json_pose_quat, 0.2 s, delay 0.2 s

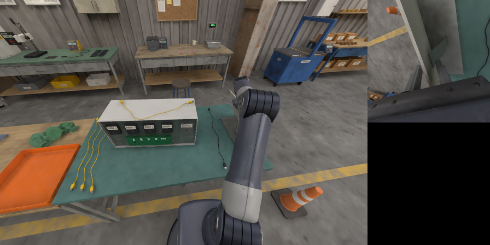R 652 -248 243, 7 -42 -91, -14 90 -42, 33. Base. Head 0 45. Camera 23 153 760, 71 0 -70, 0 -100 0
{"arm": {"position": [0.652, -0.248, 0.243], "rotation": [0.019, -0.074, 0.973, -0.216], "gripper": 0.033}, "base": [0.000, 0.000, 0.000], "head": [-0.001, 0.781]}

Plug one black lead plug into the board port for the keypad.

{"arm": {"position": [0.650, -0.244, 0.253], "rotation": [0.013, -0.075, 0.972, -0.220]}, "head": [0.001, 0.780]}
